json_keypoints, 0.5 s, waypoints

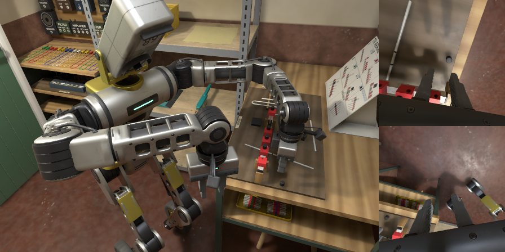R 455 -50 1011, 0 0 -100, -54 -84 0, 35. L 489 243 907, -1 0 -100, 45 -89 -1, 29. Base. Camera 743 -359 1547, -60 52 -61, 68 73 -5
{"right": {"points": [455.1, -50.0, 1130.6, 470.0, -27.0, 1010.6, 440.6, -73.1, 1010.6]}, "left": {"points": [490.7, 243.0, 1027.2, 500.1, 221.1, 907.1, 478.1, 264.6, 907.4]}, "base": [0.0, 0.0, 0.000]}

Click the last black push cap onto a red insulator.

{"right": {"points": [455.0, -50.0, 1130.6, 469.8, -26.9, 1010.6, 440.4, -73.0, 1010.6]}, "left": {"points": [501.8, 234.1, 1001.8, 513.1, 211.8, 881.9, 491.1, 255.3, 881.7]}}
